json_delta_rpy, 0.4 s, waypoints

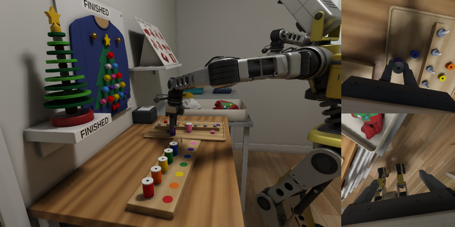R 306 -151 245, 0 0 -100, 0 -100 0, 110. L 426 500 42, 10 7 -99, 60 -80 0, 26. Base. Camera -279 989 356, 80 -54 -27, -58 -82 -5

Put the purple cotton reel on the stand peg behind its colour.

{"left": {"position": {"x": -15.2, "y": 8.9, "z": 27.7}, "rotation": {"roll": -0.3, "pitch": 0.1, "yaw": 0.0}, "grip": 0.18}, "base": {"forward": 0.3, "left": 0.0, "turn_left": 0.0}}
